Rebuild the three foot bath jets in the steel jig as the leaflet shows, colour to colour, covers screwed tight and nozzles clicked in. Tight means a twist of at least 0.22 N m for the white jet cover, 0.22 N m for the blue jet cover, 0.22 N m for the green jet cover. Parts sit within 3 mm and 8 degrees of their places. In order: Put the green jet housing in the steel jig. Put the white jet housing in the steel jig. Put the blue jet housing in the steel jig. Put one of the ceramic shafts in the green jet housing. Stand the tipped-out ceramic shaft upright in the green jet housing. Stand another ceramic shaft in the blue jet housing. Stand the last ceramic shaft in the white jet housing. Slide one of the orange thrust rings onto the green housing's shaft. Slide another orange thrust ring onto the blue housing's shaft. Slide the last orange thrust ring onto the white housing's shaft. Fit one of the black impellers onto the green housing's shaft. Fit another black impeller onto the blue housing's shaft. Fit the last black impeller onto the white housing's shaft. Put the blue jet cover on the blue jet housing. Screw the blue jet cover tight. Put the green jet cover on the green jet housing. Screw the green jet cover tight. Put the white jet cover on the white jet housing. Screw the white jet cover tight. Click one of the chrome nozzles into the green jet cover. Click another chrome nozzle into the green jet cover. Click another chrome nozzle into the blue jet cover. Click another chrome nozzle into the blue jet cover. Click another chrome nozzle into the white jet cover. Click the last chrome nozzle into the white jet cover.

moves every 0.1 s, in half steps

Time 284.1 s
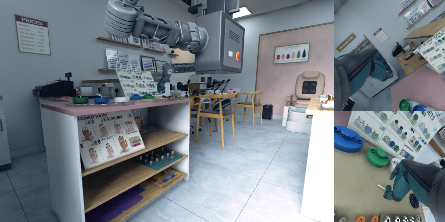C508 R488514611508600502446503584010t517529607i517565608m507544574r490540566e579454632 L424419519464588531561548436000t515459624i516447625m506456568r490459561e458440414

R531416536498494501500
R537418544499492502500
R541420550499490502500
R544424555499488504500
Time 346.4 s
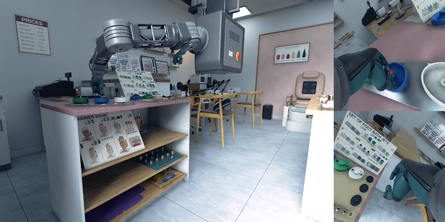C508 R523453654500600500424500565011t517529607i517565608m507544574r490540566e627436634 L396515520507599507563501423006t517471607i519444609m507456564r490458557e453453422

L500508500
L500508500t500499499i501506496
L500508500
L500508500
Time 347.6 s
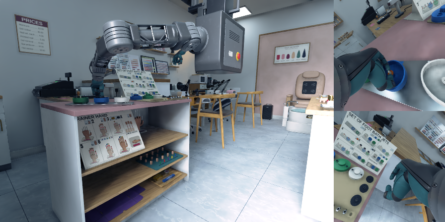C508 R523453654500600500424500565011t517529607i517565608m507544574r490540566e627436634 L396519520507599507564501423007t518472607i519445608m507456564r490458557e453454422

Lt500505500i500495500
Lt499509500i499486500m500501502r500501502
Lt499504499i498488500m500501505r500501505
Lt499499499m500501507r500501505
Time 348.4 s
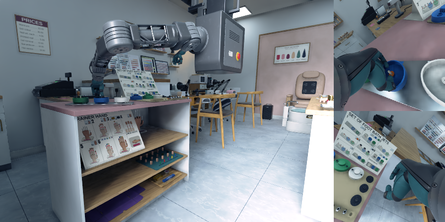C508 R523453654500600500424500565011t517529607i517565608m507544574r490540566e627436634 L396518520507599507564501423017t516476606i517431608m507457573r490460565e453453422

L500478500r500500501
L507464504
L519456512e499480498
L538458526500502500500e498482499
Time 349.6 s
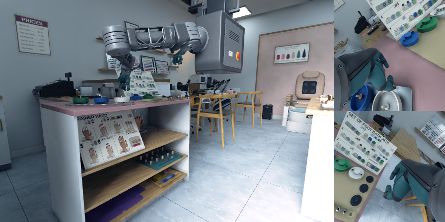C508 R523453654500600500424500565011t517529607i517565608m507544574r490540566e627436634 L433508546505600505559501419017t516475606i517431608m507457574r490460566e449455433

L592506563498504501500e480514565
L590504563498506501500
L590504563498506501500
L590506561498506501500
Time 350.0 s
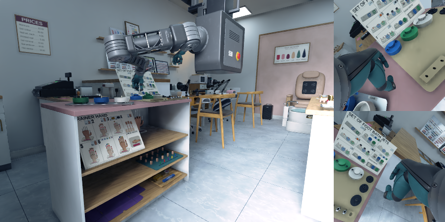C508 R523453654500600500424500565011t517529607i517565608m507544574r490540566e627436634 L453510559504600503556500417017t516475606i517431608m507457574r490460566e445459448

L592506563499506504500
L592506563499504504500e501520594
L592506563498504501500e505516595
L590504563498504501500e512516598
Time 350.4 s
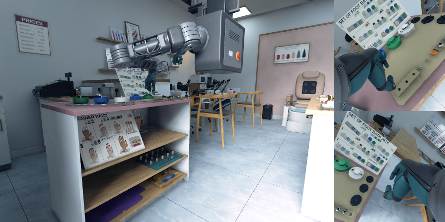C508 R523453654500600500424500565011t517529607i517565608m507544574r490540566e627435634 L473511573502600501553500415017t516475606i517431608m507457574r490460566e445464469

L590506561499504502500e519516596
L587508558499504502500
L578514553499504502500
L570518546
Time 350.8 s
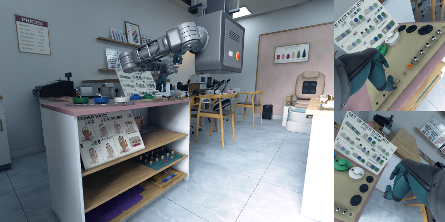C508 R523453654500600500424500565011t517529607i517565608m507544574r490540566e627436634 L492513585500600500550500413017t516475606i517431608m507457574r490460566e451468489

L557522538500502500500
L541528529
L526534518
L514532508
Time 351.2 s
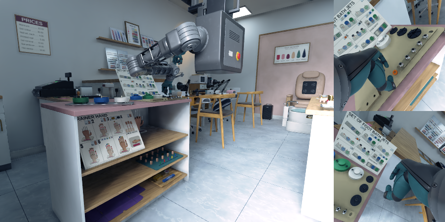C508 R523453654500600500424500565011t517529607i517565608m507544574r490540566e627436634 L501519592500600500549500413017t516475606i517431608m507457574r490460566e457472498

L504524501e503504503
L501516498
hold
hold
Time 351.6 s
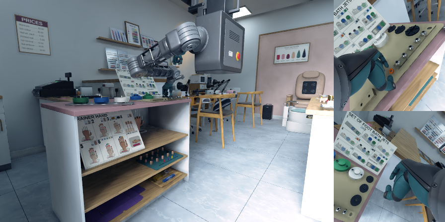C508 R523453654500600500424500565011t517529607i517565608m507544574r490540566e627436634 L502523592500600500549500413017t516475606i517431608m507457574r490460566e457473498

hold
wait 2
L498506508
L496512513
L499514510
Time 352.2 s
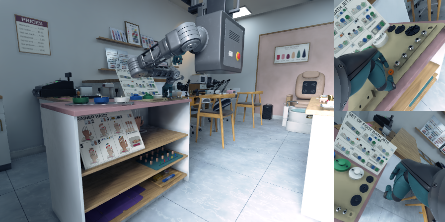C508 R523453654500600500424500565011t517529607i517565608m507544574r490540566e627436634 L501524594500600500549500413017t516475606i517431608m507457574r490460566e458473499

L501512504
L500508500
hold
hold
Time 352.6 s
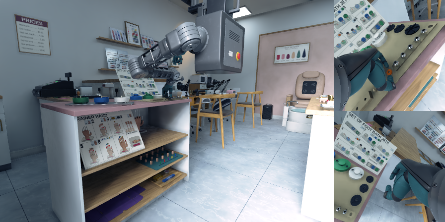C508 R523453654500600500424500565011t517529607i517565608m507544574r490540566e627436634 L502525594500600500549500413017t516475606i517431608m507457574r490460566e459474499

hold
Lt501495500i500505500
hold
Li500505500
Li501505500
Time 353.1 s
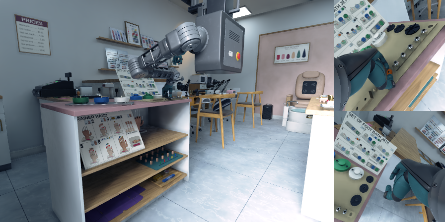C508 R523453654500600500424500565011t517529607i517565608m507544574r490540566e627436634 L502525594500600500549500413010t517471606i518436608m507457574r490460566e458474499

Lt500499500i501505500
Lt500503500i501505500
Li501505500
Li500505500
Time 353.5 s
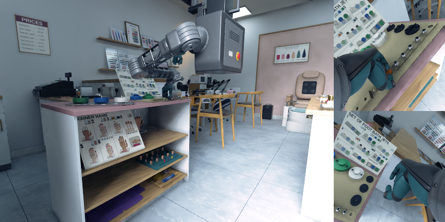C508 R523453654500600500424500565011t517529607i517565608m507544574r490540566e627436634 L501525594500600500549500413009t517472606i519441608m507457574r490460566e458474499

Lt500499500i500501500
Lt500496499i500502498m500500499r500500499
Lt500495498i500503497m500500497r500500497
Lt501495499i501504498
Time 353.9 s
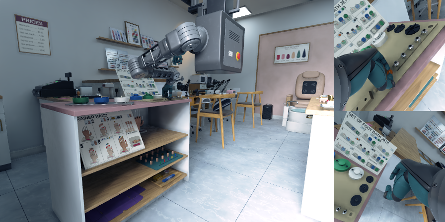C508 R523453654500600500424500565011t517529607i517565608m507544574r490540566e627436634 L501525594500600500549500413006t517470606i518442608m507457573r490460565e458474499

Lm500500497r500500497
Lt500497499m500500497r500500497
Lm500500497
Lm500500497r500500497
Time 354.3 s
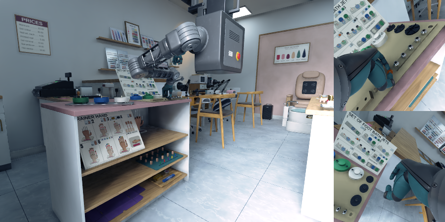C508 R523453654500600500424500565011t517529607i517565608m507544574r490540566e627436634 L501525594500600500549500413005t518468607i519441609m507457569r490460561e458474499

hold
Lm500500497r500499498
hold
L500494500
L500482500m500499499r500499499
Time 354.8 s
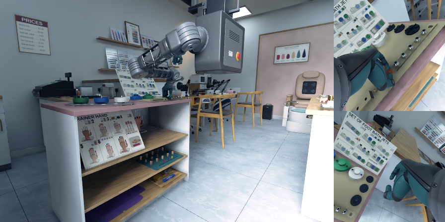C508 R523453654500600500424500565011t517529607i517565608m507544574r490540566e627436634 L501525594500600500549500413005t518468607i519441609m507457565r490459558e458474499

L495466496
L484454485
L466454467
L449460449e465474443
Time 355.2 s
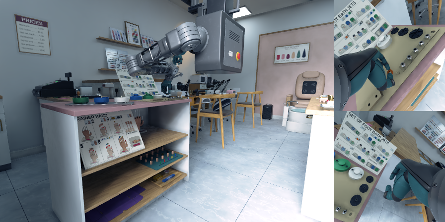C508 R523453654500600500424500565011t517529607i517565608m507544574r490540566e627436634 L498516591500600500549500413005t518468607i519441609m507456565r490458558e455471495

L436470435500498500500e460472423
L428478428500496500500e463476409
L424482425
L425486423498498499500
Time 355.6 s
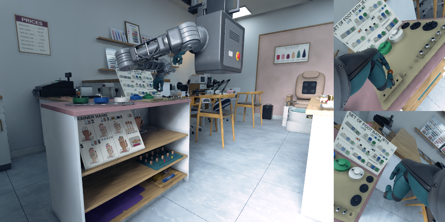C508 R523453654500600500424500565011t517529607i517565608m507544574r490540566e627436634 L483511575500600501551501414005t518468607i519441609m507456565r490458558e447465476

L425488423498498499500
L424488425500496500500e492472395
L422488424e500466398
L423488423498496499500
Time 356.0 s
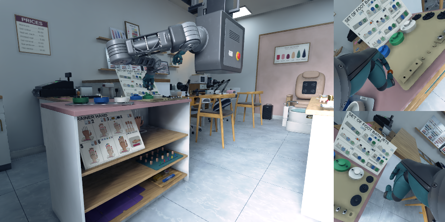C508 R523453654500600500424500565011t517529607i517565608m507544574r490540566e627435634 L466508559500600501553501415005t518468607i519441609m507456565r490458558e445460452

L425488423498496499500
L425488423
L424490425500498500500
L424490425500496500500
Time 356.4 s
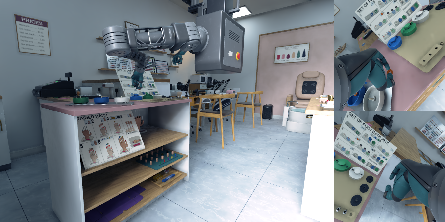C508 R523453654500600500424500565011t517529607i517565608m507544574r490540566e627436634 L450505542500600500554500416005t518468607i519441609m507456565r490458558e449454431

L428492428
L433496432
L443506441499498502500
L452514450
